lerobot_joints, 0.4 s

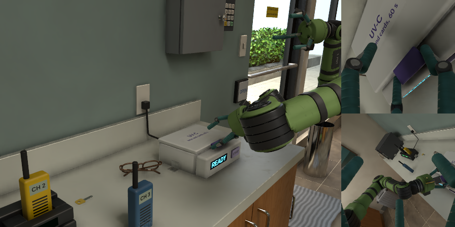R joints 42 20 -3 142 -106 80 25, 398 -29 432, 43 90 -7, 86 -43 -26, 102. L joints 56 54 -80 131 -164 78 50, 506 178 98, 75 -1 -66, -34 -86 -38, 71. Torso joints 773. Camera 2 1034 464, 61 -74 -28, -77 -64 2
{"right_j1.pos": 42.5, "right_j2.pos": 19.6, "right_j3.pos": -3.2, "right_j4.pos": 142.1, "right_j5.pos": -105.9, "right_j6.pos": 79.5, "right_j7.pos": 25.1, "right_grip.pos": 100, "left_j1.pos": 56.3, "left_j2.pos": 54.3, "left_j3.pos": -79.7, "left_j4.pos": 131.0, "left_j5.pos": -163.6, "left_j6.pos": 78.2, "left_j7.pos": 50.2, "left_grip.pos": 69, "t1.pos": 772.7}

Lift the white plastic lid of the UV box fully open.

{"right_j1.pos": 42.5, "right_j2.pos": 19.6, "right_j3.pos": -3.2, "right_j4.pos": 142.3, "right_j5.pos": -105.8, "right_j6.pos": 79.5, "right_j7.pos": 25.2, "right_grip.pos": 100, "left_j1.pos": 59.3, "left_j2.pos": 54.7, "left_j3.pos": -77.3, "left_j4.pos": 133.4, "left_j5.pos": -159.6, "left_j6.pos": 81.0, "left_j7.pos": 48.7, "left_grip.pos": 63, "t1.pos": 772.7}
